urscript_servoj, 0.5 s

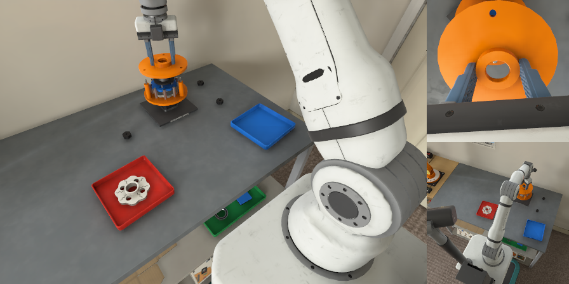R joints 1 39 79 0 63 29, 684 -10 199, -1 0 -100, -50 -87 1, 53. Torso joints 481. Base. Camera 44 282 541, 55 -43 -72, -61 -80 0
servoj([0.0163, 0.6761, 1.3743, 0.0000, 1.1018, 0.5030])
rq_move(132)
set_torso([0.481])
set_base([0.000, 0.000, 0.0000])

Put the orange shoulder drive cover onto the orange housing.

servoj([0.0207, 0.7472, 1.3016, -0.0008, 1.0954, 0.4987])
rq_move(156)
